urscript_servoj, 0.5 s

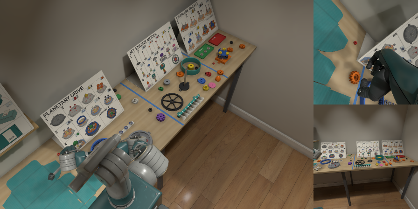R joints 32 25 -53 106 1 -101 55, 514 -99 87, -7 -27 -96, 98 -22 -1, 15, tips 17 26 106, 17 68 107, 6 44 74, -10 40 66, -22 39 59. Torso joints 827. Base. Camera -192 163 1351, 35 -50 -79, -82 -57 0
servoj([0.5620, 0.4313, -0.9268, 1.8476, 0.0164, -1.7622, 0.9618])
rq_move(214)
set_thumb([0.017, 0.026, 0.106])
set_index([0.017, 0.068, 0.107])
set_middle([0.006, 0.044, 0.074])
set_ring([-0.010, 0.040, 0.066])
set_little([-0.022, 0.039, 0.059])
set_torso([0.827])
set_base([0.000, 0.000, 0.0000])

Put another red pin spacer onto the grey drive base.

servoj([0.7704, 0.3332, -0.9920, 1.3719, 0.1291, -1.3267, 0.6624])
set_thumb([0.017, 0.025, 0.106])
set_ring([-0.010, 0.040, 0.065])
set_little([-0.022, 0.040, 0.058])
set_base([0.000, 0.000, -0.0002])
